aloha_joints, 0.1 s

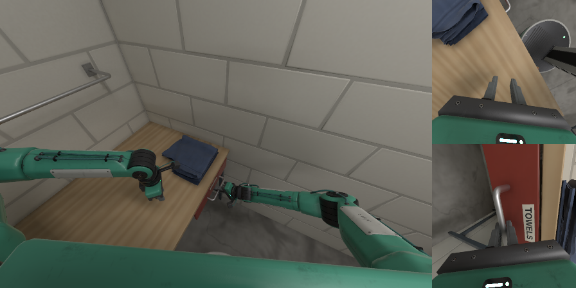R joints 45 23 -100 70 17 6 -56, 545 26 709, 32 78 -53, 20 50 85, 12. L joints 80 61 -105 136 69 -77 10, 375 246 981, 0 0 -100, -92 -38 0, 28. Torso joints 761. Base. Camera 134 6 1552, 68 5 -73, 7 -100 0
[1.390, 1.072, -1.824, 2.366, 1.207, -1.352, 0.167, 0.26, 0.783, 0.403, -1.750, 1.223, 0.289, 0.098, -0.974, 0.11, 0.761, 0.000, 0.000, 0.000]

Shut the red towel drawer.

[1.390, 1.072, -1.824, 2.364, 1.208, -1.351, 0.166, 0.26, 0.790, 0.382, -1.753, 1.202, 0.295, 0.100, -0.964, 0.00, 0.761, 0.000, 0.000, 0.000]
